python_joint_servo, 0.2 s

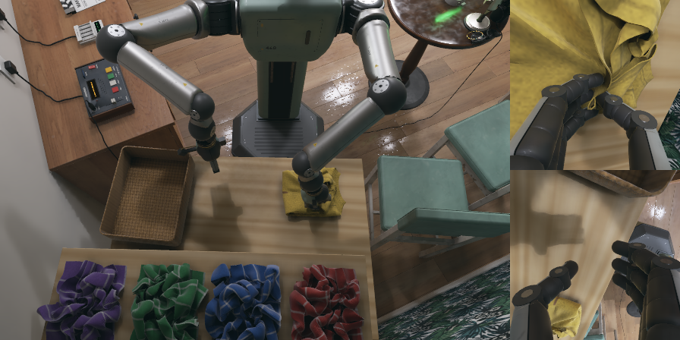R joints 123 47 -122 118 -74 15 -43, 474 -253 897, 1 0 -100, -94 -34 -1, 41, tips 0 -30 145, 23 29 147, 0 29 147, -23 29 147. L joints 103 6 -125 78 -72 15 68, 580 116 780, 0 22 -97, 1 97 22, 0, tips 0 9 145, 23 1 146, 0 -9 149, -23 -1 145. Torso joints 632. Base. Camera 958 -72 2008, -38 -3 -93, -2 100 -3
right.servo_j([2.146, 0.823, -2.127, 2.059, -1.284, 0.267, -0.748])
right.gripper.move(0.041)
right.move_thumb(0.000, -0.030, 0.145)
right.move_index(0.023, 0.029, 0.147)
right.move_middle(0.000, 0.029, 0.147)
right.move_ring(-0.023, 0.029, 0.147)
left.servo_j([1.791, 0.113, -2.178, 1.360, -1.261, 0.253, 1.192])
left.gripper.move(0.000)
left.move_thumb(0.000, 0.009, 0.145)
left.move_index(0.023, 0.001, 0.146)
left.move_middle(0.000, -0.009, 0.149)
left.move_ring(-0.023, -0.001, 0.145)
torso.move(0.632)
base.move(0.000, 0.000, 0.000)

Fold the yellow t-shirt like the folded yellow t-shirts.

left.servo_j([1.799, 0.143, -2.166, 1.383, -1.250, 0.254, 1.187])
left.move_thumb(0.000, 0.000, 0.141)
left.move_index(0.023, 0.003, 0.145)
left.move_middle(0.000, 0.002, 0.145)
left.move_ring(-0.023, 0.000, 0.145)
